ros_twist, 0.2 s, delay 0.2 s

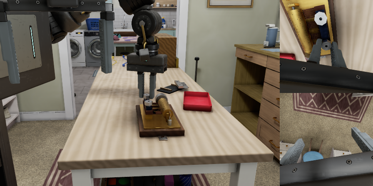R 501 -291 240, 0 0 -100, 71 71 0, 110. L 499 117 80, 0 0 -100, -100 3 0, 22. Camera 700 -572 307, -29 91 -30, 95 31 0

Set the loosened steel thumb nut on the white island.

right_twist: {linear: {x: 0.000, y: 0.000, z: 0.000}, angular: {x: 0.00, y: 0.00, z: 0.00}}
right_gripper: {position: 0.110}
left_twist: {linear: {x: 0.000, y: 0.000, z: 0.000}, angular: {x: 0.00, y: 0.00, z: 1.96}}
left_gripper: {position: 0.014}
